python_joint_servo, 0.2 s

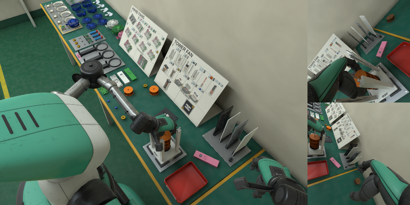R joints 116 89 -85 109 106 -76 -11, 448 -363 333, 0 0 -100, 84 54 1, 66, tips 15 6 124, 24 87 125, 7 87 125, -10 40 66, -21 39 60. L joints 92 30 -90 126 47 -92 80, 416 0 166, 4 12 -99, -98 21 -1, 49, tips 15 -12 124, 23 -77 125, 6 -77 126, -10 -40 61, -21 -40 55. Torso joints 244. Base. Camera 102 -333 985, 38 48 -79, 76 -65 -4
right.servo_j([2.032, 1.559, -1.484, 1.896, 1.842, -1.329, -0.188])
right.gripper.move(0.066)
right.move_thumb(0.015, 0.006, 0.124)
right.move_index(0.024, 0.087, 0.125)
right.move_middle(0.007, 0.087, 0.125)
right.move_ring(-0.010, 0.040, 0.066)
right.move_little(-0.021, 0.039, 0.060)
left.servo_j([1.604, 0.528, -1.566, 2.194, 0.816, -1.605, 1.397])
left.gripper.move(0.049)
left.move_thumb(0.015, -0.012, 0.124)
left.move_index(0.023, -0.077, 0.125)
left.move_middle(0.006, -0.077, 0.126)
left.move_ring(-0.010, -0.040, 0.061)
left.move_little(-0.021, -0.040, 0.055)
torso.move(0.244)
base.move(0.000, 0.000, 0.000)

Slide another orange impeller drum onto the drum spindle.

right.gripper.move(0.067)
right.move_thumb(0.015, 0.005, 0.124)
left.servo_j([1.606, 0.528, -1.563, 2.195, 0.819, -1.607, 1.396])
left.gripper.move(0.050)
left.move_thumb(0.015, -0.011, 0.124)
left.move_index(0.023, -0.078, 0.125)
left.move_middle(0.006, -0.078, 0.126)
